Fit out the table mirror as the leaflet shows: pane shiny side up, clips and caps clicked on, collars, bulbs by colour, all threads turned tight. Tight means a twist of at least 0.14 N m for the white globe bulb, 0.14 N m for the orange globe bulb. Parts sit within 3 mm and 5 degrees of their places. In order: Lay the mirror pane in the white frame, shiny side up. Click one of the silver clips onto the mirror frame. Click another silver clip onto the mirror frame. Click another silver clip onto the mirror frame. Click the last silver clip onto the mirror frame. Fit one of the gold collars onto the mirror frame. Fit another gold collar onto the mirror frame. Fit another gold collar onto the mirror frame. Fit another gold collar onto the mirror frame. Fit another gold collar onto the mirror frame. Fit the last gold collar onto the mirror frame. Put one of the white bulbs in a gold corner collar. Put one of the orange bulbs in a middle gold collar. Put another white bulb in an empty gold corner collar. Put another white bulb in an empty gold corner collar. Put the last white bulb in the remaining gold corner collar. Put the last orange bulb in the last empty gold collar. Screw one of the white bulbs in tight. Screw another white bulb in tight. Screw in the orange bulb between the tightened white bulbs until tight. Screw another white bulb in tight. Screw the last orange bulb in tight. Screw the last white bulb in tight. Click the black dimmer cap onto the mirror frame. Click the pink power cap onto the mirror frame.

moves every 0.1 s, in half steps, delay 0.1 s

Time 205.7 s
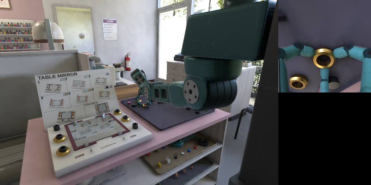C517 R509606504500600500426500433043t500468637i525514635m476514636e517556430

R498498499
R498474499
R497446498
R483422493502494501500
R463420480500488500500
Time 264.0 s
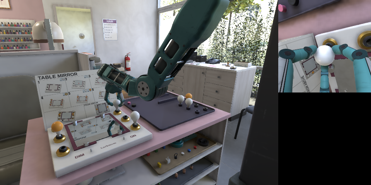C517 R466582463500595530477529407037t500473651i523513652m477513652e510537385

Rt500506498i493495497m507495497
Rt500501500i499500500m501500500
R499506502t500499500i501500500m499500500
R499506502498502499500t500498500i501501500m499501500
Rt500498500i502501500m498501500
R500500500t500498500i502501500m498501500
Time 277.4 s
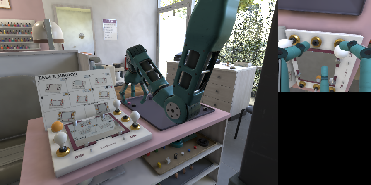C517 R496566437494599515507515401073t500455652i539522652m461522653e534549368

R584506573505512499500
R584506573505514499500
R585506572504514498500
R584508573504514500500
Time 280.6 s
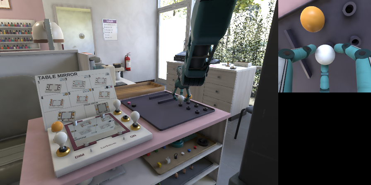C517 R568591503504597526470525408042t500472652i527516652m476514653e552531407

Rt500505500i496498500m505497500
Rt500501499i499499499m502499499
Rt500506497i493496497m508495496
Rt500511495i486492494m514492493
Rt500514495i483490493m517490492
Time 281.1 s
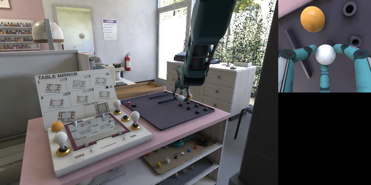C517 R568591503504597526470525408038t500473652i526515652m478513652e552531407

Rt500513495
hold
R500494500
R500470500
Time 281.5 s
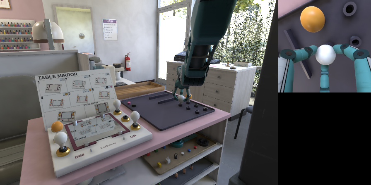C517 R568591503504597526470525408037t500474652i525515652m478512652e552531407

R496444495
R476432479500496500500
R453438458500492500500
R432456439500488500500
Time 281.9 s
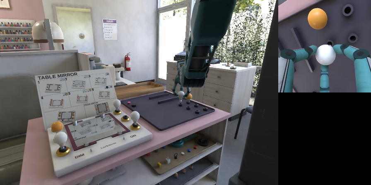C517 R565580501503597526472526408037t500474652i525515652m479512652e550535402

R417472428498486499500
R410482424498484499500
R411484426498484499500
R411486426497484501500
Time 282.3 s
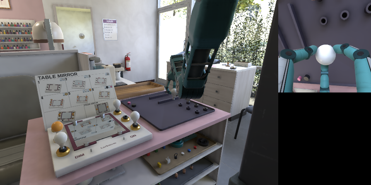C517 R548574486501596527481526405037t500474652i525515652m479512652e544543390

R410486428497484501500
R407488429500482500500
R406488431500482500500
R405490432497482501500
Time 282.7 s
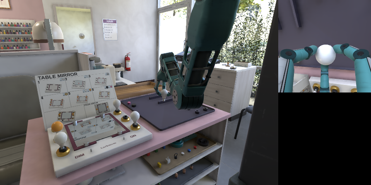C517 R530571472499596527493526404037t500474652i525515652m479512652e540547379

R403490436497484501500
R402492437500484500500
R401492439500482500500
R400492441498482499500
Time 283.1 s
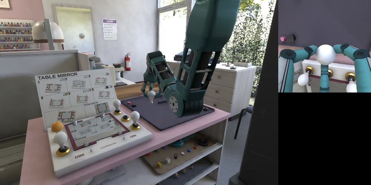C517 R510569458496596526504526404037t500474652i525515652m479512652e536548372

R398492444497482501500
R397494446499482502500
R396496448500482500500
R394498451500482500500
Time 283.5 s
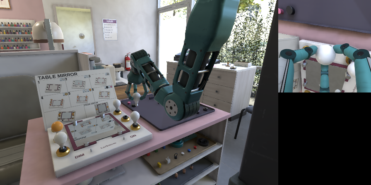C517 R492568448493597525515526405037t500474652i525515652m479512652e532548370

R393498453500482500500
R394500456499482502500
R393500457499482502500
R391500461500482500500
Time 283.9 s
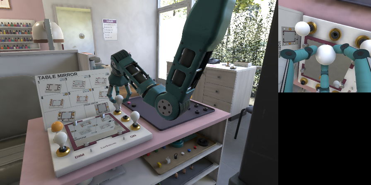C517 R467567437490597524528526408037t500474652i525515652m479512652e522546370

R390502463500482500500
R390504465500482500500
R391506468500484500500
R389506471499484502500
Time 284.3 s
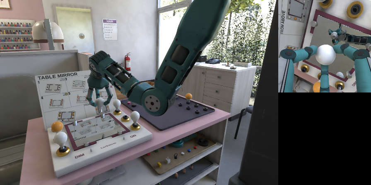C517 R444568430488597523540526412037t500474652i525515652m479512652e510541372

R389506471499482502500
R388506473500482500500
R387508475502484501500
R388510478501484503500i485490493m515491493
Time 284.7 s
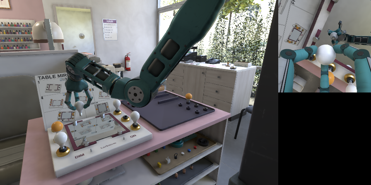C517 R424569424487597521549525416037t500474652i525515652m479512652e499535372

R393510481501484503500i485490493
R411508485499488502500i485490493
R436504490500492500500i485490493
R467502497i485490493
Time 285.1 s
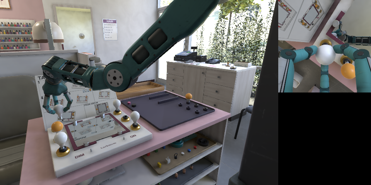C517 R403572420484597520557525422037t500474652i525515652m478512652e484522374

R488500500501498503500i485490493
Ri485490493
Ri485489493
Ri485489493
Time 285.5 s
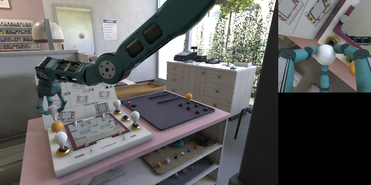C517 R398572420483597520558526423037t500474652i525514652m478512652e481518374

Ri485489493
R500506500i485489493
R503518499i485489493
R503528499i485489493
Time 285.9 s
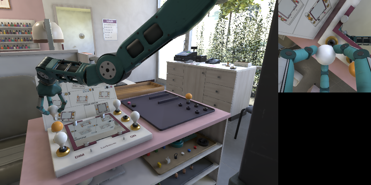C517 R398572420483597520558526423037t500474652i525514652m478512652e481518374

R502530501i485489493
R500526500i485489493
R500524500i485489493
R500522500i485489493
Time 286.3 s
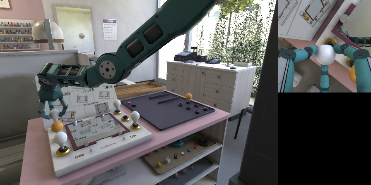C517 R399578420483597520558526423037t500474652i525514652m478512652e481518374

R500518500i485489493
R502516501i485489493
R502512501i485489493
R502510501i485489493
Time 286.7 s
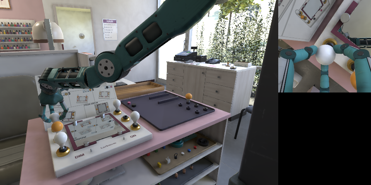C517 R398582420483596520558526423037t500474652i525515652m478512652e480516374

Ri485489494
Ri485489493
Ri485489493
Ri485489493
Rt500506498i492494497m508495497
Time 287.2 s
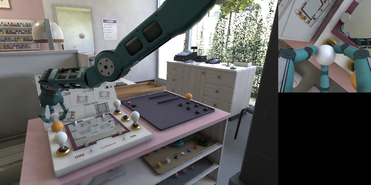C517 R398582420482596520558527423037t500474652i525515652m478513652e479516374

R502508501t500501500i499500500m501500500
Rt500499500i501500500m499500500
R502506501499502497500t500498500i501501500m499501500
Rt500498500i502501500m498501500
R500500500t500498500i503501500m498501500
R504484498t500492500i507504500m491505500
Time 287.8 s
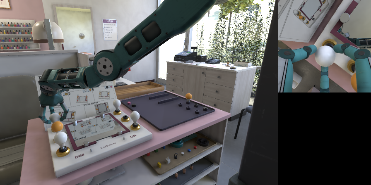C517 R398583420484597520558526423043t500471652i528516652m476514652e479516374

R508456491t500486500i512507500m487508500
R526442495502504501500t500487500m487508500
R553444508501508503500i506504500
R580464526501512503500t500496500
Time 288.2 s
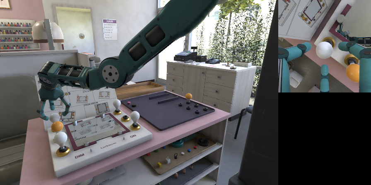C517 R402574419483596521556527422069t500457652i538522652m464521652e483521373

R597486541502516504500
R603502549503518502500
R605506551503520502500
R603506549505520503500
